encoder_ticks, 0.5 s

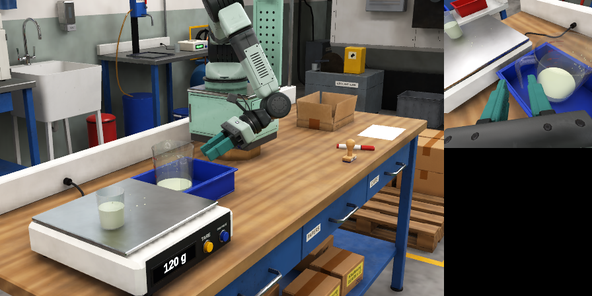R joints -30 59 28 110 82 -82 159, 431 213 153, 73 -48 -49, -53 -84 3, 32. Camera 1498 1015 574, -78 -55 -29, -58 82 -1
1705,2719,2371,3303,2981,1110,3860,32

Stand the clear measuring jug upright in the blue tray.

1699,2691,2385,3314,3007,1101,3849,32
